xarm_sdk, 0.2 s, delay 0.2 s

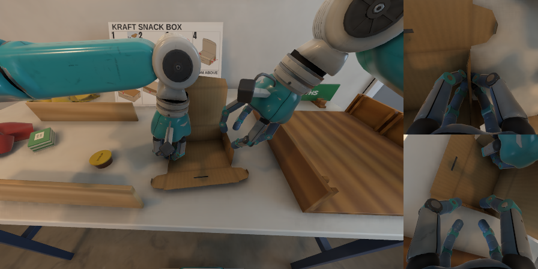R 381 -75 883, 13 43 -89, 97 -22 4, 42, tips 0 -28 124, 27 0 123, 0 27 123, -27 0 123. L 389 82 812, -2 20 -98, -76 63 14, 0, tips 0 6 122, 6 0 121, 0 -6 121, -6 0 123. Base. Head 0 40. Camera 161 0 1068, 77 0 -64, 0 -100 0
right.set_servo_cartesian([380.8, -75.2, 883.1, 177.5, -26.4, 78.3])
right.set_gripper_position(281)
right.move_thumb(0.0, -27.7, 123.6)
right.move_index(27.4, 0.0, 122.9)
right.move_middle(0.0, 27.4, 123.0)
right.move_ring(-27.4, 0.0, 123.1)
left.set_servo_cartesian([388.9, 81.6, 811.5, 171.6, 7.8, -130.8])
left.set_gripper_position(0)
left.move_thumb(0.0, 5.5, 122.0)
left.move_index(6.5, 0.0, 120.8)
left.move_middle(0.0, -6.1, 120.8)
left.move_ring(-6.1, 0.0, 122.8)
base.move(0.0, 0.0, 0.0)
head.move(0.0, 40.1)

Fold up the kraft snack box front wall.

right.set_servo_cartesian([315.0, -48.4, 850.0, 175.6, -25.9, 66.9])
right.set_gripper_position(282)
right.move_thumb(0.0, -27.8, 123.6)
right.move_index(28.2, 0.0, 122.9)
right.move_middle(0.0, 27.5, 122.9)
right.move_ring(-27.5, 0.0, 123.1)
left.set_servo_cartesian([388.2, 82.6, 805.5, 171.5, 8.0, -130.9])
left.move_thumb(-2.0, -17.4, 104.0)
left.move_index(-15.5, 6.0, 104.7)
left.move_middle(-4.0, 14.9, 105.8)
left.move_ring(20.9, 5.0, 101.8)
base.move(-0.2, 0.0, 0.0)
